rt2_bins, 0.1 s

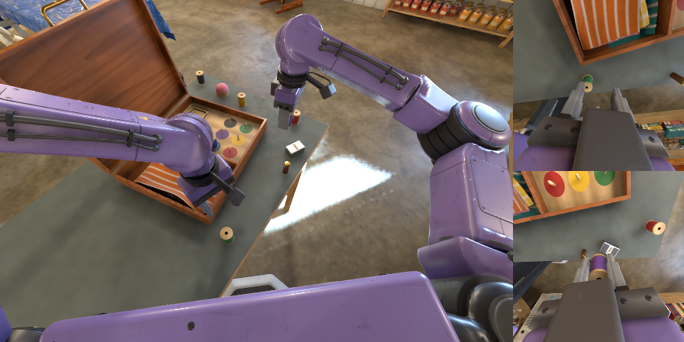R 543 -143 162, 0 0 -100, 85 -52 0, 30. L 333 54 128, -4 -9 -100, 52 -85 6, 50. Base. Camera 119 -8 583, 53 -6 -84, -12 -99 0

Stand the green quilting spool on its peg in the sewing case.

0 128 128 128 128 128 128 186 118 127 125 131 126 122 119 128 128 128
